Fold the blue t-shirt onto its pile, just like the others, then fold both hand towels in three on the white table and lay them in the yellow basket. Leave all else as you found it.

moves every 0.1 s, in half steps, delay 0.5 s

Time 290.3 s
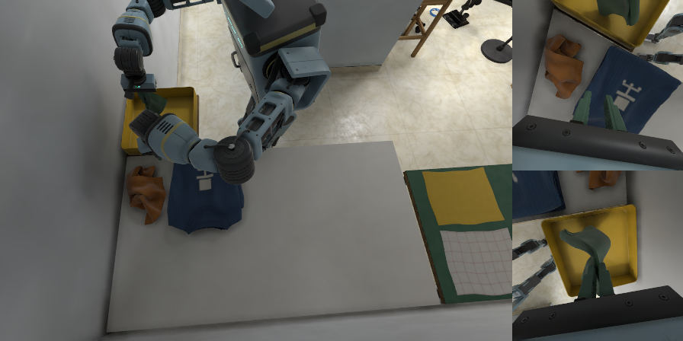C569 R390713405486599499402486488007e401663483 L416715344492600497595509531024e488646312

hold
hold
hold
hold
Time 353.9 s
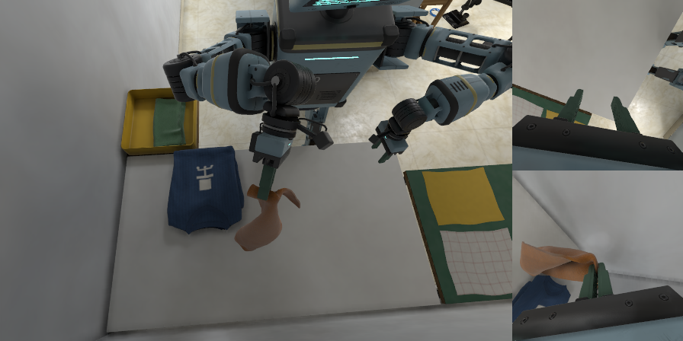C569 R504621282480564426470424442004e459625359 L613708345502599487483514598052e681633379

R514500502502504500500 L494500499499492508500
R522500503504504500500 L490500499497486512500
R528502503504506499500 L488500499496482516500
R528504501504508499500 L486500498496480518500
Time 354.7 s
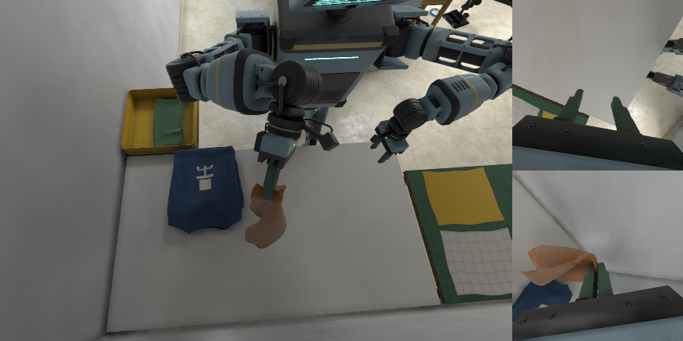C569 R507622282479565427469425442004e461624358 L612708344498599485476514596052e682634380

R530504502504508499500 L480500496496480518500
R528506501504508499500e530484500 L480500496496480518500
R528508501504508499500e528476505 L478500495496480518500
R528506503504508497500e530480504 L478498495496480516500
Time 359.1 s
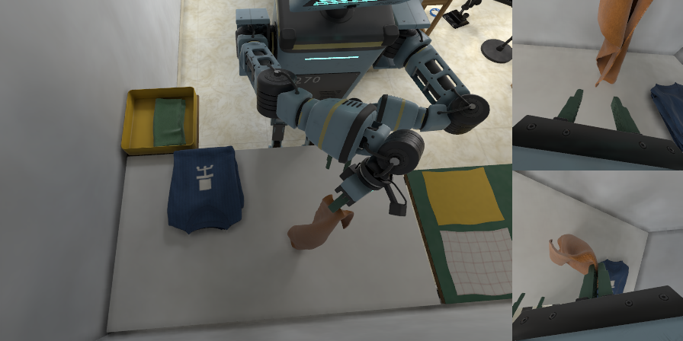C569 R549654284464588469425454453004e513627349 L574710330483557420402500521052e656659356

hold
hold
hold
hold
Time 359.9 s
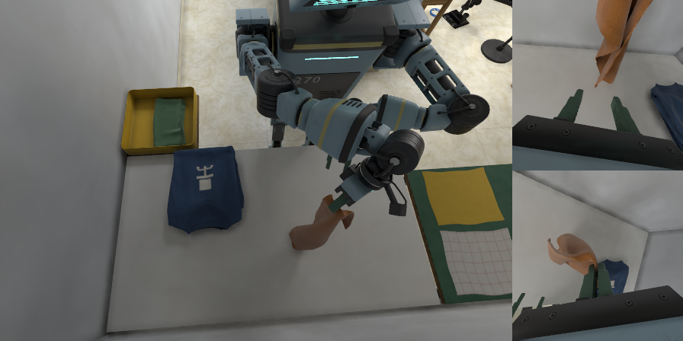C569 R549654284464588469425454453004e513627349 L574710330483557420402500521052e656659356

hold
hold
hold
hold
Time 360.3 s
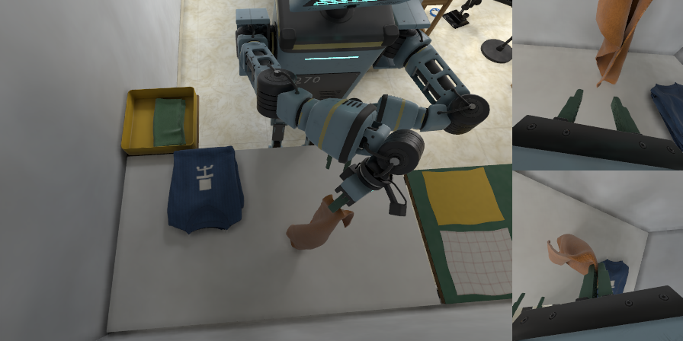C569 R549654284464588469425454453004e513627349 L574710330483557420402500521052e656659356

hold
hold
hold
hold
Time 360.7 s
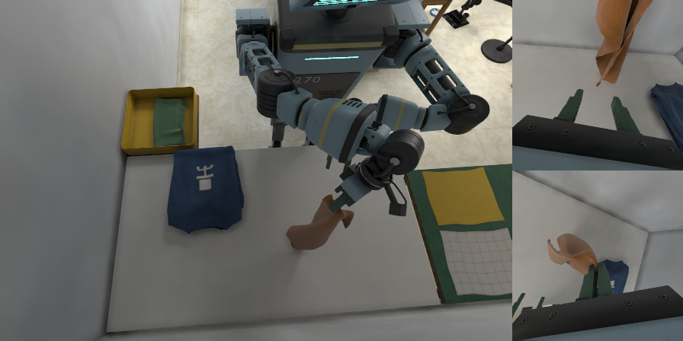C569 R549654284464588469425454453004e513627349 L574710330483557420402500521052e656659356

hold
hold
hold
hold
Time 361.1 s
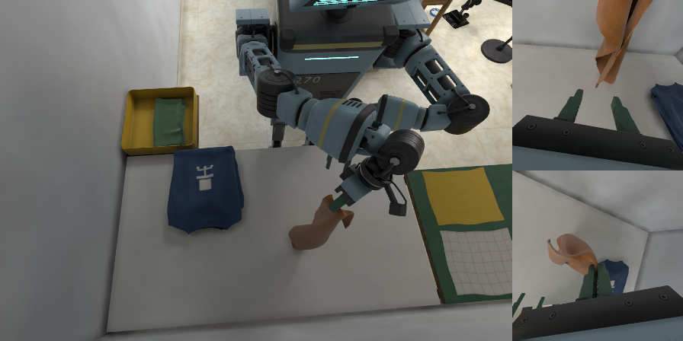C569 R549654284464588469425454453004e513627349 L574710330483557420402500521052e656659356

hold
hold
hold
hold
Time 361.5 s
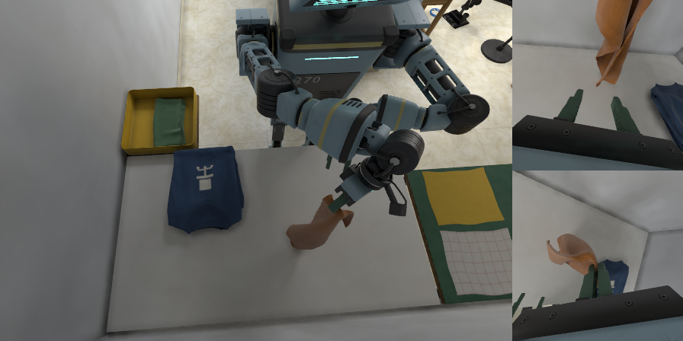C569 R549654284464588469425454453004e513627349 L574710330483557420402500521052e656659356

hold
hold
hold
hold
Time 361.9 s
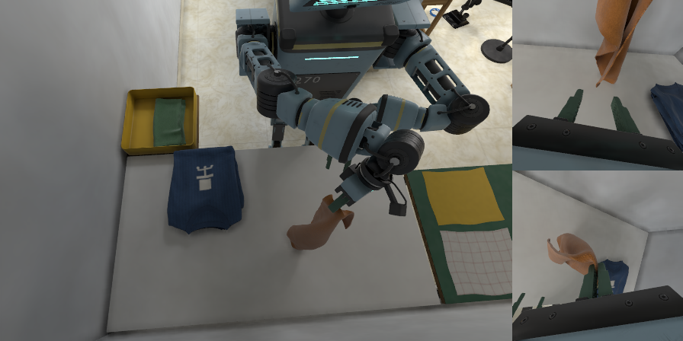C569 R549654284464588469425454453004e513627349 L574710330483557420402500521052e656659356

hold
hold
hold
hold
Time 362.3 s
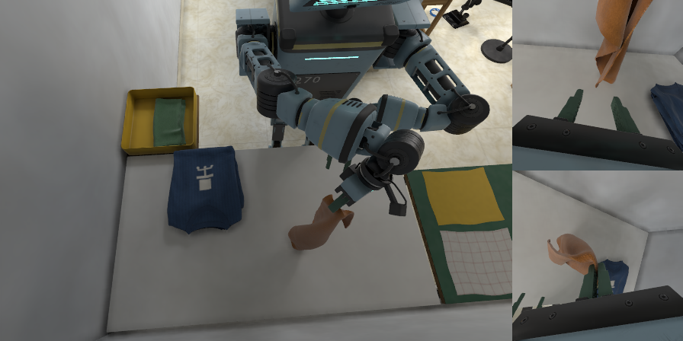C569 R549654284464588469425454453004e513627349 L574710330483557420402500521052e656659356

hold
hold
hold
hold
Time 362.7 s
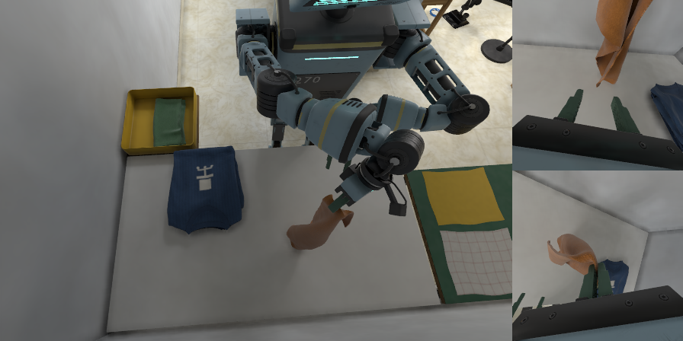C569 R549654284464588469425454453004e513627349 L574710330483557420402500521052e656659356

hold
hold
hold
hold
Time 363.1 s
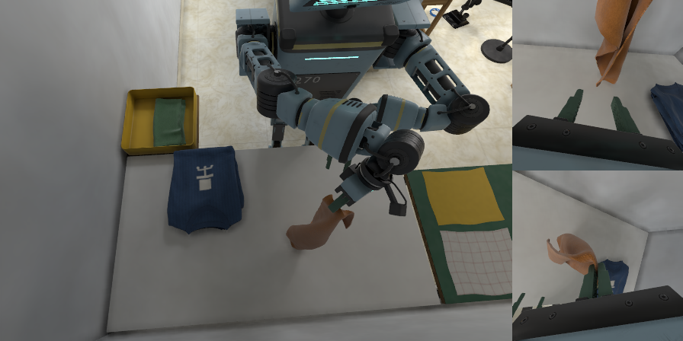C569 R549654284464588469425454453004e513627349 L574710330483557420402500521052e656659356

hold
hold
hold
hold
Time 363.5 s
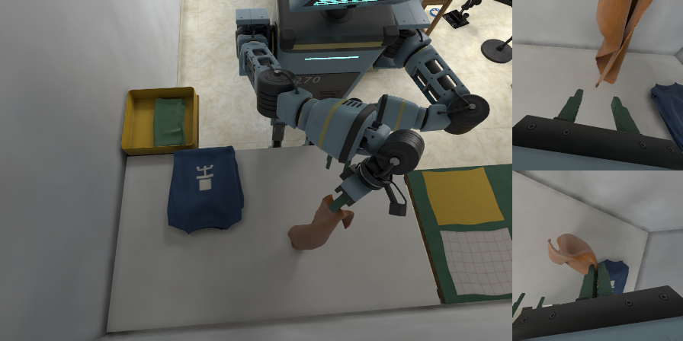C569 R549654284464588469425454453004e513627349 L574710330483557420402500521052e656659356

hold
hold
hold
hold
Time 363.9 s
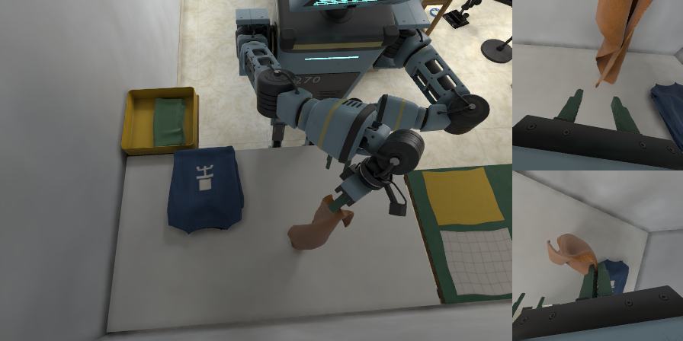C569 R549654284464588469425454453004e513627349 L574710330483557420402500521052e656659356

R500498500500496500500 L502498500500502500493
R498496500498488500500 L504496499498506500500
R498492502498482500500 L508492497498510502500
R496490501498478500500 L510490497498514502500
R496490501498476500500 L510488497496516501500
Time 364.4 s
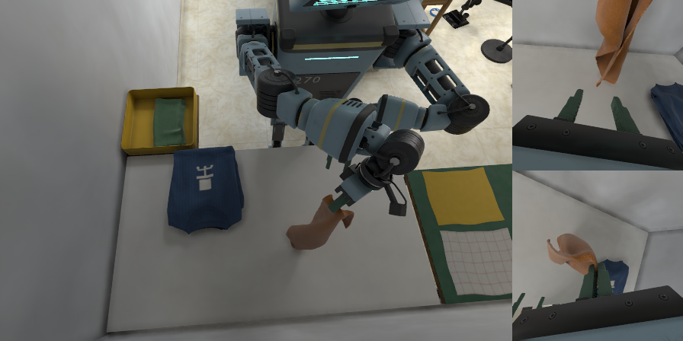C569 R549654284464588469425454453004e513627349 L574710330483557420402500521052e656659356

R496492501498474500500 L510488497496516501500
R496492501500474500500 L508490497496514501500
R496492501500474500500 L506490497498514502500
R498494502498472502500e466492502 L506488497498514502500e532486522
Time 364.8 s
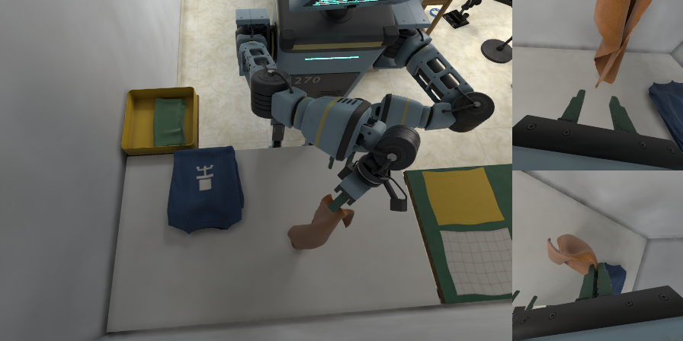C569 R549653284467588465430453446004e509627349 L575709329478556420403500526045e659658357

R496494501498472502500 L508488497496514501500e531486524
R496494501498474500500 L506490497496516501500e533494524
R496494501498474500500 L504490497496516501500e533502524
R496498501498474502500 L505490495498514504500e531508524
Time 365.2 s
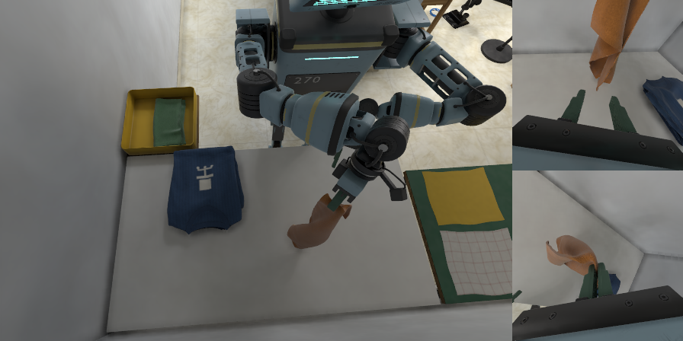C569 R547651284475587458443452434004e500626348 L578706329468554422408500538045e669656363

R496492501498474502500 L502488496498514504500e529508526
R496496501498474502500 L502490496496514501500e525504523
R496496501498474500500 L500488496496516501500e521498523
R496500500500474500500 L500490496498516502500e520500521
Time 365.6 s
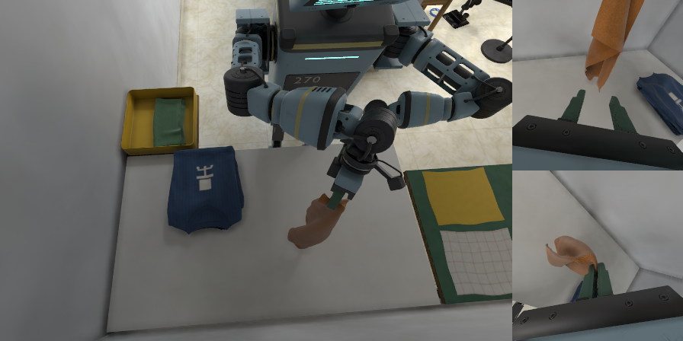C569 R547650284483586453456450425004e494625349 L579704328459552424412500547045e674654367

R496500500498474502500 L499490494498514502500e520504519
R496500500498474502500 L499490496496514503500e516508516
R496498501498474500500 L499488496496514503500e518508518
R496502501500474498500 L499492496498512504500e512508514
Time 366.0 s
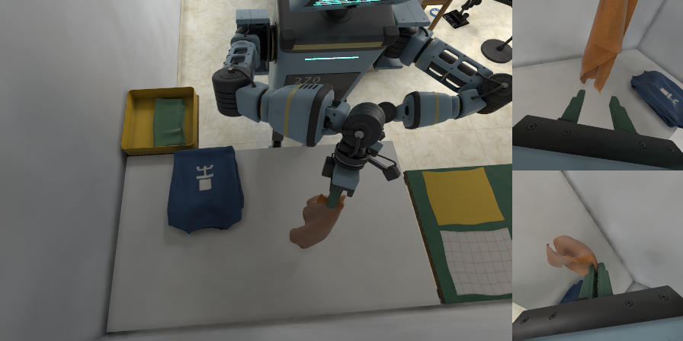C569 R546649284491585448471448419004e487625349 L579702327451549428417500556045e680656372

R496500501498474500500 L497490494498512504500e510506513
R494504499500474500500 L497492496498514504500e512506514
R496502500498474500500 L497490496498514504500e509504511
R496506501500474500500 L497490494498512504500e507504509
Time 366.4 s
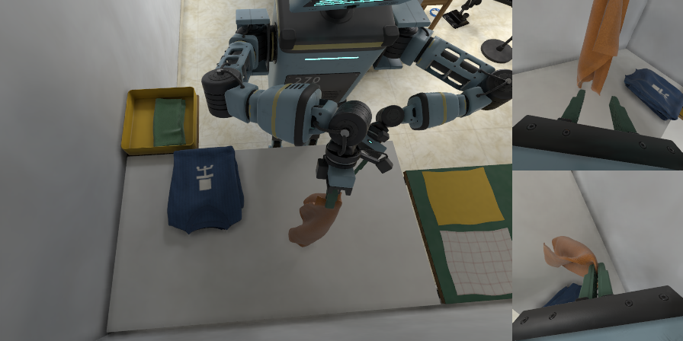C569 R545649284501585447487447416004e481627349 L579700326442546433424500565045e684656376

R496504501498474500500 L495490493498512504500e505502507
R494502501498474498500 L497490494498514504500e505500507
R494506501500474498500 L497492496498514504500
R494508501500474500500 L495490493498512504500
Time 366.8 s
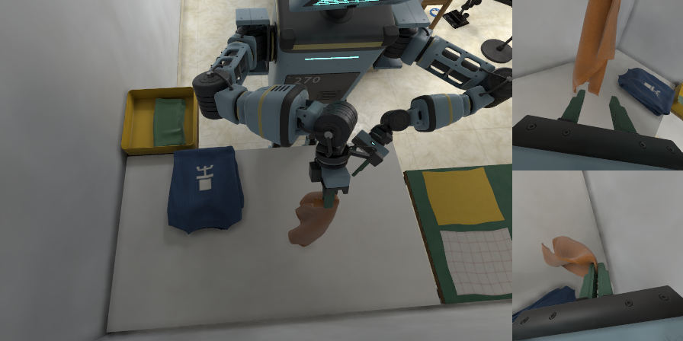C569 R544650284513584448505447416004e474630350 L579698325434543439432499573045e687658380

R494504501498474500500 L493490495498512504500
R494508501498474500500 L493490495498514504500e498494500
R494508501498474500500 L493492495496514503500
R494508501498474500500 L493492493496512503500
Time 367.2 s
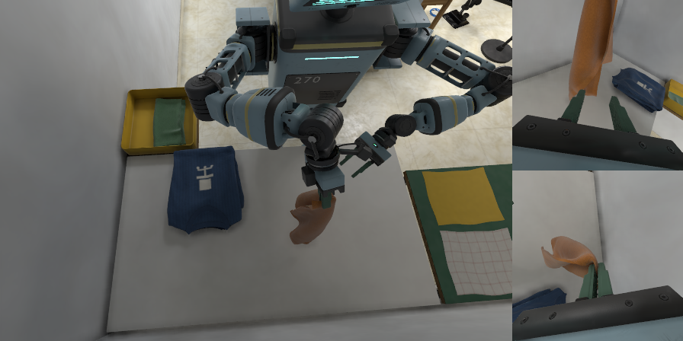C569 R543651285522584450519446418004e470632350 L578696324428541444438499579045e688658381

R492510501500474500500 L493492493498512504500
R494508501500478500500 L493490493498510504500
R496504501498486500500 L495494495498508502500
R500504502500492500500
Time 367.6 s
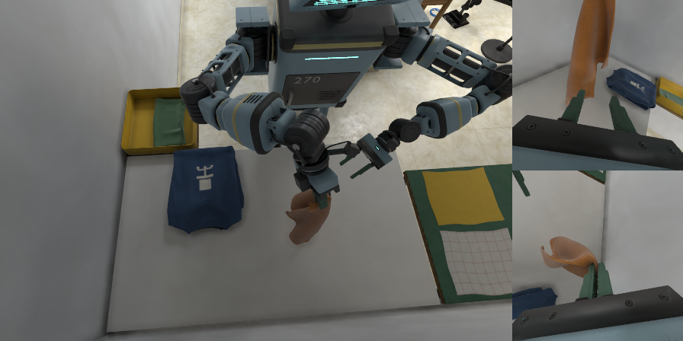C569 R542652285531583454535445424004e466636350 L576693323422537451446499584045e688656381

hold
hold
hold
hold
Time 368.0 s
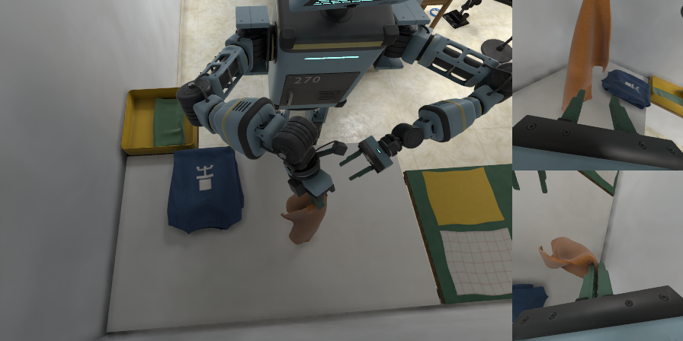C569 R540654285539583460547445431004e464639351 L575692321417534456453500588045e687653379

hold
hold
hold
hold
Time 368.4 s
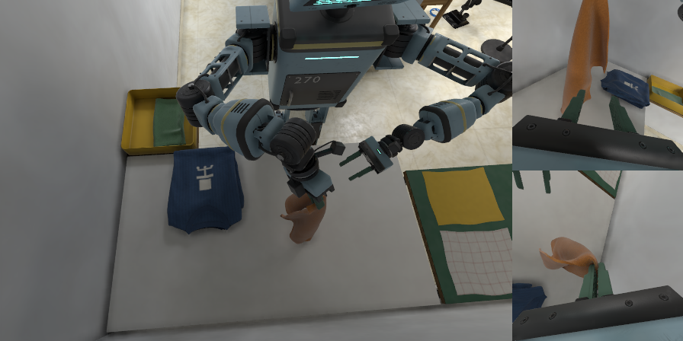C569 R540654285540583461548445432004e463640351 L575692321416534457454501589045e686652379

hold
hold
hold
hold
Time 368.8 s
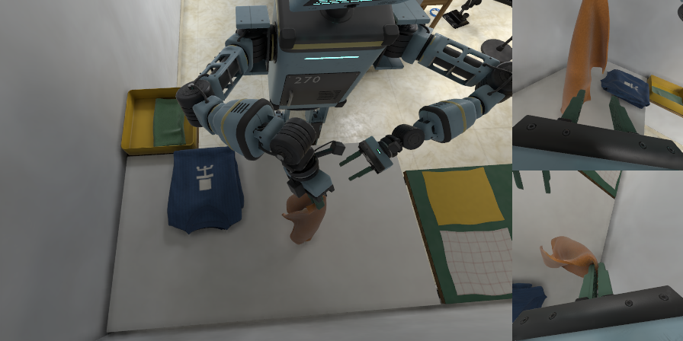C569 R540654285540583461548445432004e463640351 L575692321416534457454501589045e686652379

hold
hold
hold
hold
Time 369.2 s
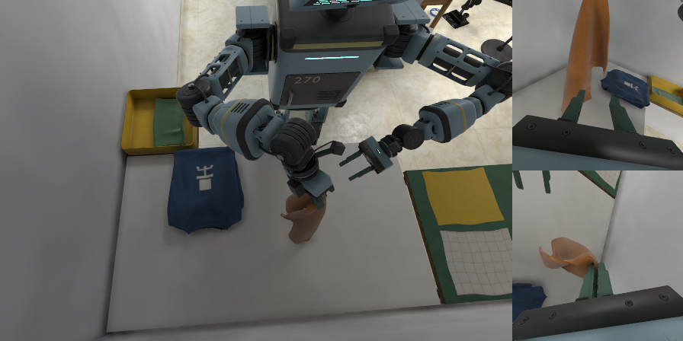C569 R540654285540583461548445432004e463640351 L575692321416534457454501589045e686652379

hold
hold
hold
hold
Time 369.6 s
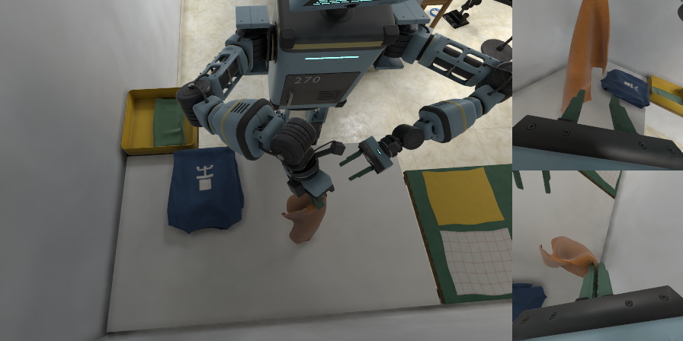C569 R540654285540583461548445432004e463640351 L575692321416534457454501589045e686652379

hold
hold
hold
hold
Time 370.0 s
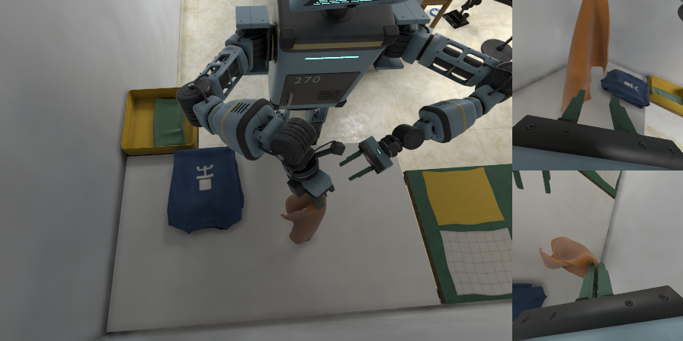C569 R540654285540583461548445432004e463640351 L575692321416534457454501589045e686652379

hold
hold
hold
hold
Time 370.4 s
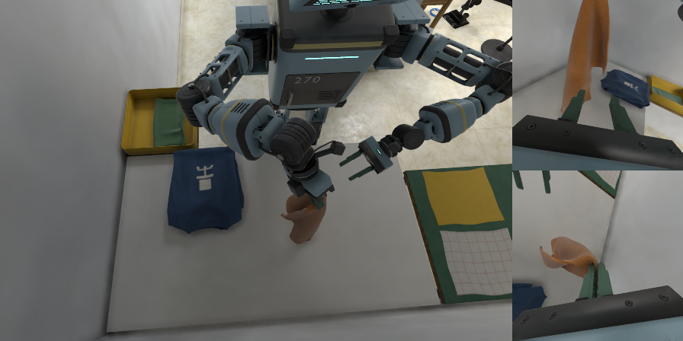C569 R540654285540583461548445432004e463640351 L575692321416534457454501589045e686652379

hold
L490500497500502500500
L481500494
L469500490500504502500
L461498487500506504500
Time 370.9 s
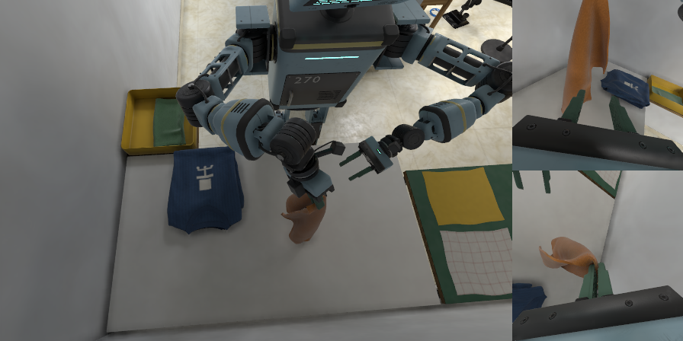C569 R540654285540583461548445432004e463640351 L575692321416534457454501589045e686652379

L458498485500506504500
L460500485500504502500
L460500485500504502500
L459500487500506502500
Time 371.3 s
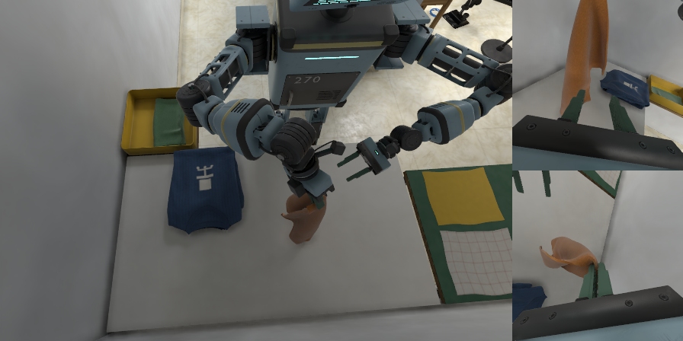C569 R540654285540583461548445432004e463640351 L572692320416534458455500590045e685652377

L459498487498506502500
L460498485498504504500
L460500485500504504500
L459500487500504502500
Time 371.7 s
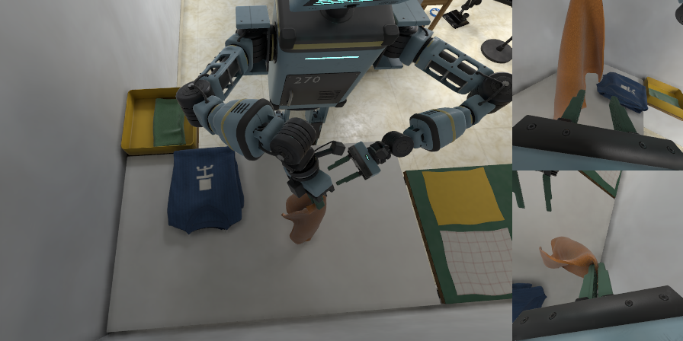C569 R540654285540583461548445432004e463640351 L563691317414532461459500591045e678653371

L459500487
L460504485
L460506483
L462510485
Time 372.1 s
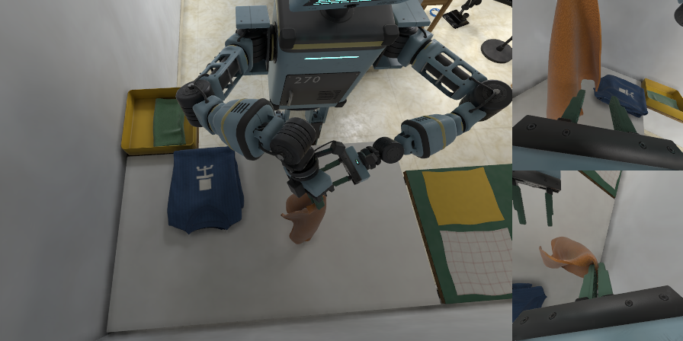C569 R540654285540583461548445432004e463640351 L554691314411530465463500593045e671655365

L461512487
L461512487
L469510488
L479508491
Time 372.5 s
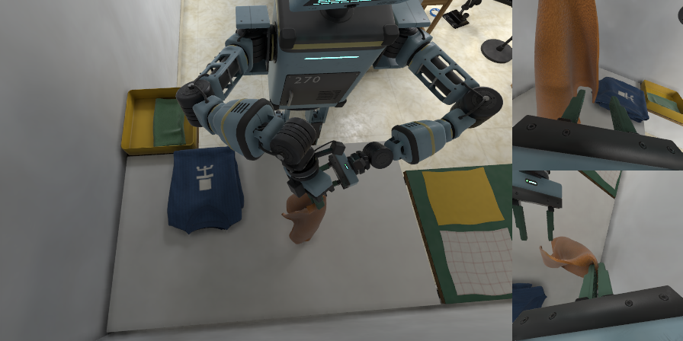C569 R540654285540583461548445432004e463640351 L545692311411529466464500593045e663656360

L489502495
hold
hold
hold
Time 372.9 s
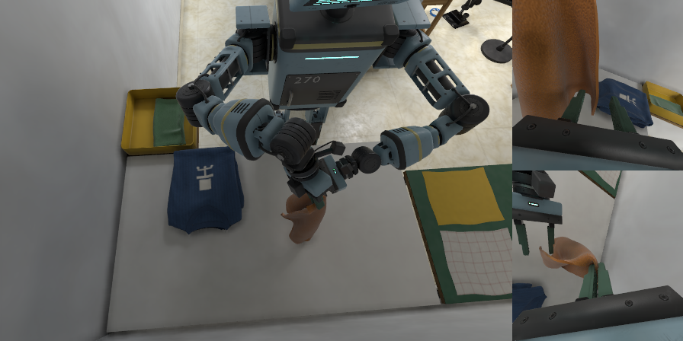C569 R540654285540583461548445432004e463640351 L536695307411530466464500593045e654660355

L502500500500500500460
L500500500500500500460
L500500500500500500460
hold
hold
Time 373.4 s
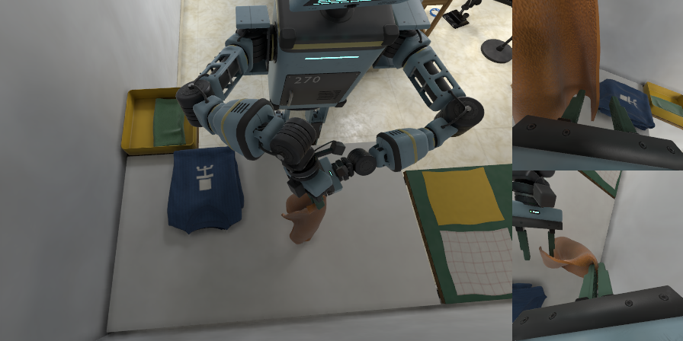C569 R540654285540583461548445432004e463640351 L535695307411529466464500593045e653661355

hold
hold
hold
hold
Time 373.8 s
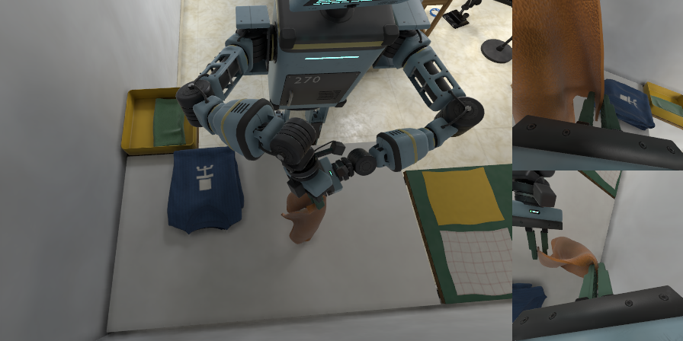C569 R540654285540583461548445432004e463640351 L535695307411529466464500593003e653661355

hold
hold
hold
hold
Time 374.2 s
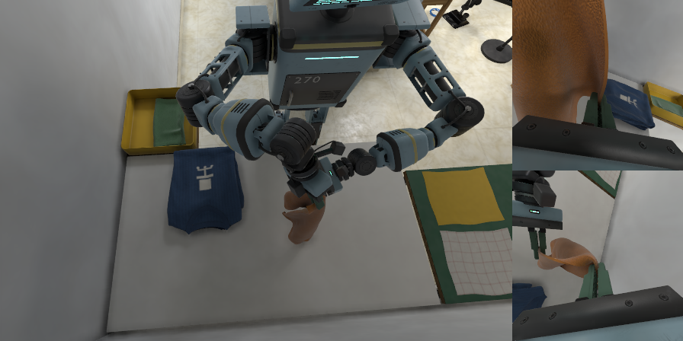C569 R540654285540583461548445432004e463640351 L535695307411529466464500593003e653661355

hold
hold
hold
hold
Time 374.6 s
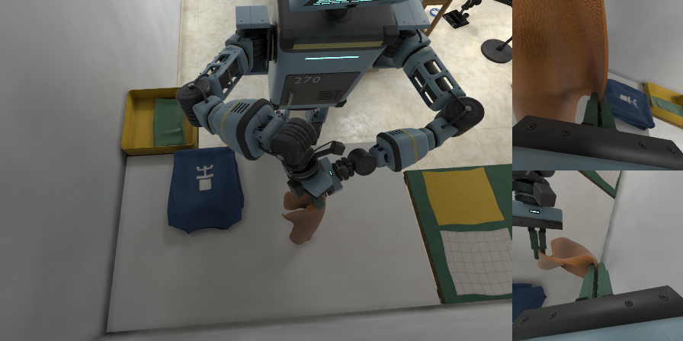C569 R540654285540583461548445432004e463640351 L535695307411529466464500593003e653661355

Le502510500
Le504518500
Le504520500
Le504522502
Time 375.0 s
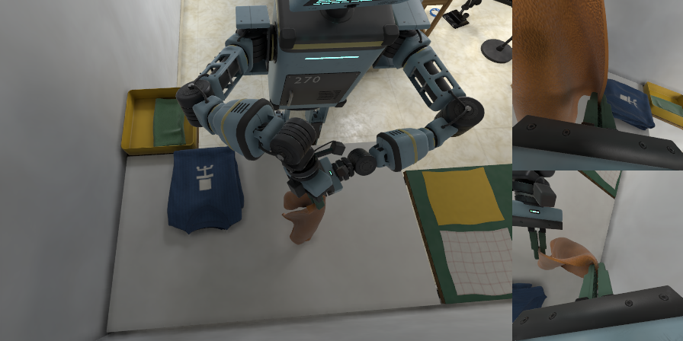C569 R540654285540583461548445432004e463640351 L535695307411529466464500593003e653661355

Le503528504
Le503534504
Le503542506
Le503550508
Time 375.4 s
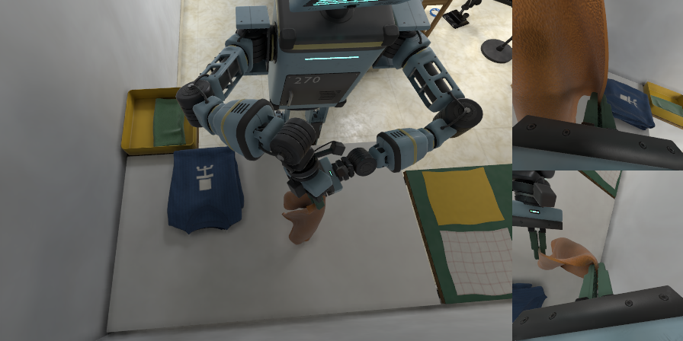C569 R540654285540583461548445432004e463640351 L535695307411530466464500593003e653662355

R500498500 Le501554510
R500498498498502500500 L508498499499500496500e505532509
R500496496498504500500 L521492496497500492500
R501494492498508502500 L535486492496498483500
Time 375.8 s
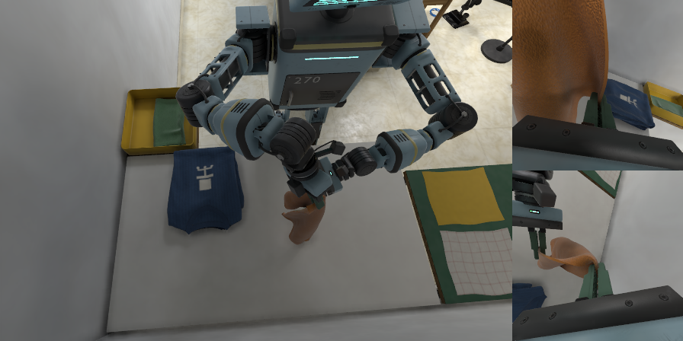C569 R540654285540583461548445432004e463640351 L535695307411530466464500593003e654668355

R503496490500510502500 L548484488495496477500
R503496488498512502500 L552482484495496475500
R502496486498512502500 L552482484495498473500
R504496486498512500500 L552480484493498473500
